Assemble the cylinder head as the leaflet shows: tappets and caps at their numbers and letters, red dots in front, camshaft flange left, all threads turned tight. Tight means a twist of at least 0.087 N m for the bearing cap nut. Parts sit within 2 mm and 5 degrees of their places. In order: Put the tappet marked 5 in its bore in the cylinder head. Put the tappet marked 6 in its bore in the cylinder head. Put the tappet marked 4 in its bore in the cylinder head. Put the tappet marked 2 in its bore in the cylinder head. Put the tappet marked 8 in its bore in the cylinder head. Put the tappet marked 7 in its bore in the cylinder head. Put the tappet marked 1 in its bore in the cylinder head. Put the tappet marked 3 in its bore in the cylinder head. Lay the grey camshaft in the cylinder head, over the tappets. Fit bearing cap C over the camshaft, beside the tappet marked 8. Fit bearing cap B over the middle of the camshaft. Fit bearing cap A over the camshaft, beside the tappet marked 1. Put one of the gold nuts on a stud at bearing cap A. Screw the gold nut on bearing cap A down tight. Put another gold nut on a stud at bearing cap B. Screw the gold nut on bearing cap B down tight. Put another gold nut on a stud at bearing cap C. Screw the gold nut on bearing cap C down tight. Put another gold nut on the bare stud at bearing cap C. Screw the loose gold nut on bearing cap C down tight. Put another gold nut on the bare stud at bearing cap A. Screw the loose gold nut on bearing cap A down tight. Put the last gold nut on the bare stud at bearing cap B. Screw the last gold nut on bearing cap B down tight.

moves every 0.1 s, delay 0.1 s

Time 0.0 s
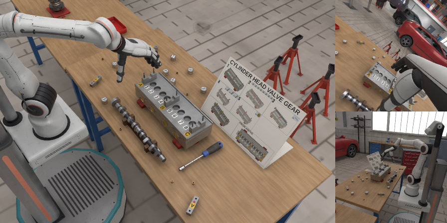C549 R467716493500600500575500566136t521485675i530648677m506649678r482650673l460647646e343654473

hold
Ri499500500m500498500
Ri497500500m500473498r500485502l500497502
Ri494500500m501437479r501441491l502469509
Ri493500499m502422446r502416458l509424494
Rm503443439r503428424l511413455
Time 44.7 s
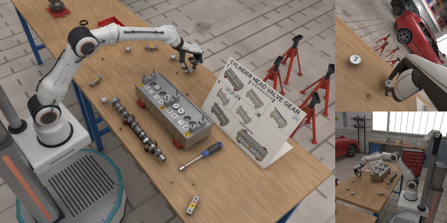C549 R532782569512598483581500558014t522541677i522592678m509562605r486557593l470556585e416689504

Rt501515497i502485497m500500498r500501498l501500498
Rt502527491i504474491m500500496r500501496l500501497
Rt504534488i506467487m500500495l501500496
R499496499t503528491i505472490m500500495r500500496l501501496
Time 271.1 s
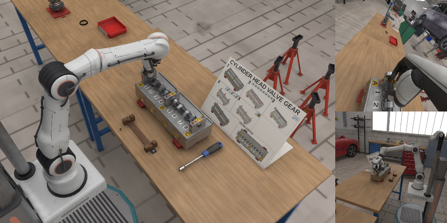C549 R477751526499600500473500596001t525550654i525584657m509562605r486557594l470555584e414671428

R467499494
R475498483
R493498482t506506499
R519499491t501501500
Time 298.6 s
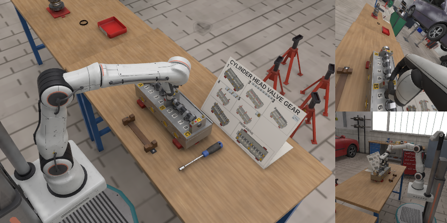C549 R501747486500600500490500599000t524553655i526578657m509563593r486560583l469558575e414669418

Rm500500503l501499502
hold
R498499499
hold
R499499500
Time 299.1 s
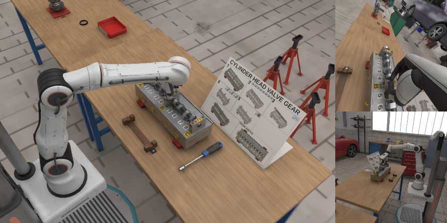C549 R501747486500600500490500599000t524554655i526578658m509562596r486559585l470557577e414669418

hold
hold
R499501500
R499502501
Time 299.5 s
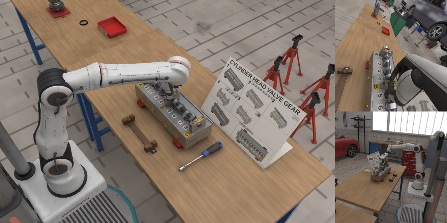C549 R501747486500600500490500599000t524554655i526578658m509562596r486559585l470557577e414669418

R499503501
R499502500
hold
hold
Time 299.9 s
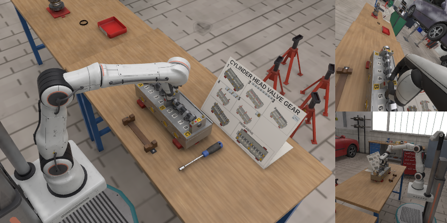C549 R501749487500600500490500599000t524553655i526578657m509562596r486559585l470557577e414669418

Rt500501499i500499499
Rt501500500i500499500
Rt500499500i500501500
Rt500498500i500502500
Rt500497500i500503500
Rt500494500i499507500m500500503r500499502l500499502
Rt500496500i499507500r500500503l500498503
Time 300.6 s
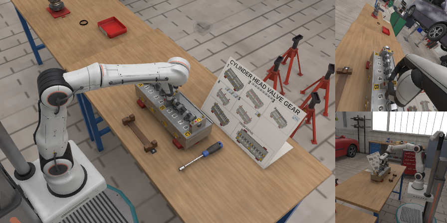C549 R501749487500600500490500599000t524551655i526580657m509563596r486559585l470557577e414669418

Rm500500503r500500503l500499505
Ri500502499m499500503r500500503l501500505
Rm499500503r500500503l501500503
R503502499t500503500i500497500m500499505r500498504l501500502
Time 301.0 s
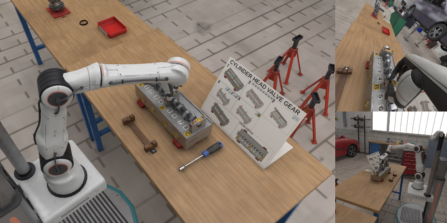C549 R501749487500600500490500599006t524547655i525586657m509562601r486558589l470556583e414669418

R511505499m500500503r500500503l500500501
R512506499m500500503r500499502
R506503499r500500501
hold
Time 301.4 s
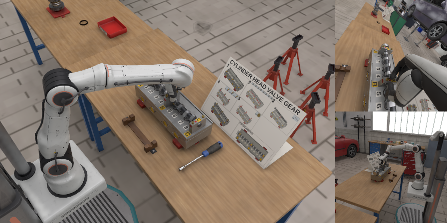C549 R504751487500600500490500599001t524550655i525584657m509562604r486557593l470556584e417670419

Rm500500501
R500499499
R499499502
R498500509
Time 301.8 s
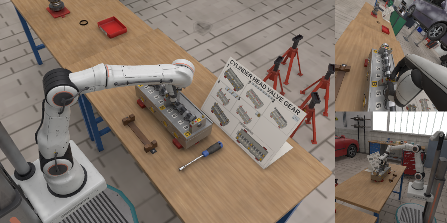C549 R505751487500600500490500599001t524550655i525584657m509561605r486557593l470556584e417670419

R489501509
R472500502
R469498492
R480498484t508504498
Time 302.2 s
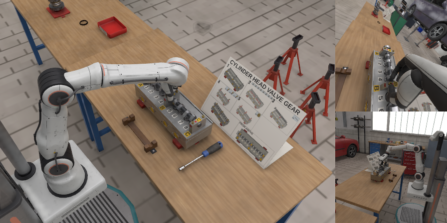C549 R498751488500600500490500599007t519544657i525584657m509561605r486557593l470556584e414669419

R506498484t504503498
R528499494t501501499
R529501506
R519501514t499500500i500499499
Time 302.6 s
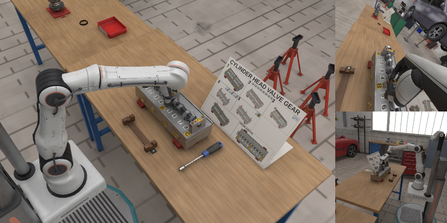C549 R502750485500600500490500599002t525550654i525585658m509562605r486557593l470556584e413669418

R493501514i500499499
R472499505
R469498493
R480499485t506505499
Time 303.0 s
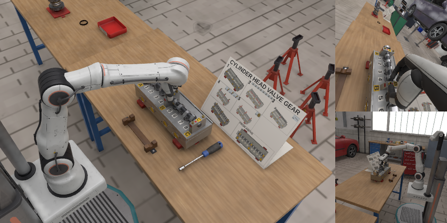C549 R498751488500600500490500599006t521545656i525584657m509562605r486557593l470556584e414669419

R506499485
R527499493
R529500505
R518501514
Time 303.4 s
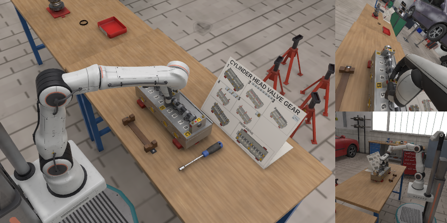C549 R502750485500600500490500599002t525550654i525586657m509562605r486557593l470556584e413669418

R492501515
R471499506
R468498494
R480499485
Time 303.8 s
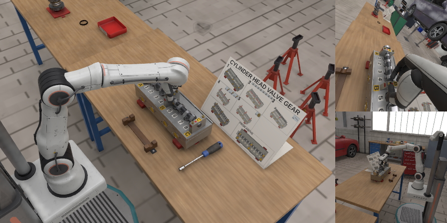C549 R498751488500600500490500599006t521545656i525584657m509562605r486557593l470556584e414669419

R506499485
R527499493
R528500505
R515502515
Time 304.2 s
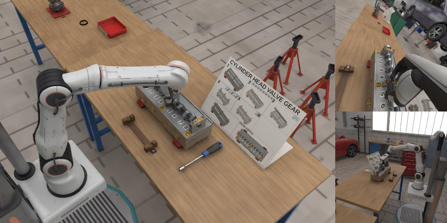C549 R502750485500600500490500599002t525550654i525586657m509562605r486557593l470556584e413669418

R492501515
R471499506
R469497493
R480498485
